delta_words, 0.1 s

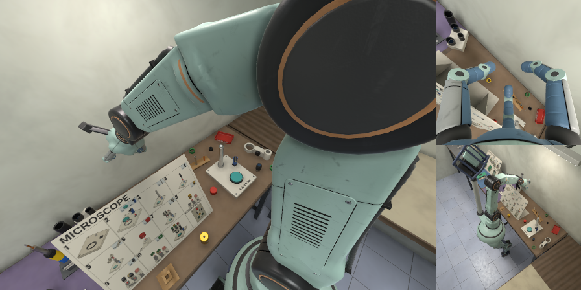R -310 394 370, -57 74 35, 46 -7 89, 52, tips 0 -34 146, 30 17 147, -29 17 146. Base. Camera 1543, 0 72 70, 100 0 0

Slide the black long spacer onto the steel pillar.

R left 34 down 13 near 20 tipaway 3 ccw 8 tipright 2 open 1t500501500i500500500m500501500 B500500500
